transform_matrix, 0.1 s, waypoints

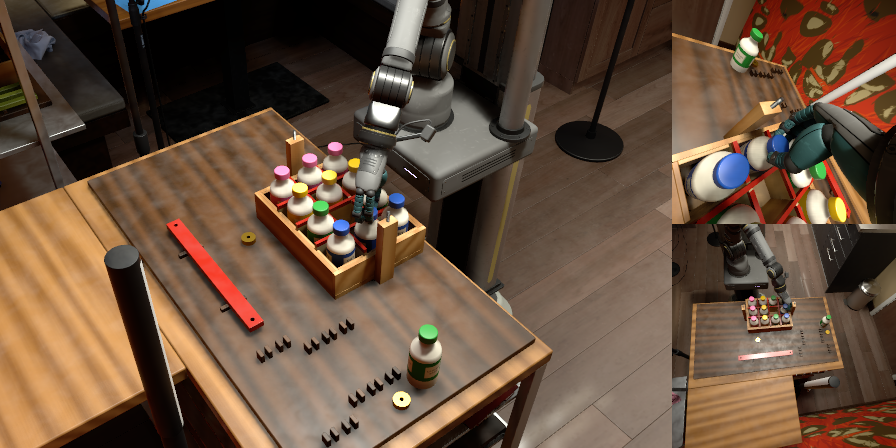R 404 260 141, -1 0 -100, 86 50 -1, 20, tips 12 23 104, 20 55 105, 4 56 105. Base. Camera 992 979 977, -43 -59 -68, -81 58 0
matrix: -0.503 0.864 -0.005 0.404 0.864 0.503 -0.001 0.260 0.002 -0.005 -1.000 0.141; gripper: 0.020; thumb: 0.012 0.023 0.104; index: 0.020 0.055 0.105; middle: 0.004 0.056 0.105
base: 0.000 0.000 0.000

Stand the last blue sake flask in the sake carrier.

matrix: -0.503 0.864 -0.004 0.404 0.864 0.503 -0.001 0.260 0.001 -0.004 -1.000 0.138; gripper: 0.023; thumb: 0.013 0.021 0.104; index: 0.020 0.057 0.105; middle: 0.004 0.057 0.105
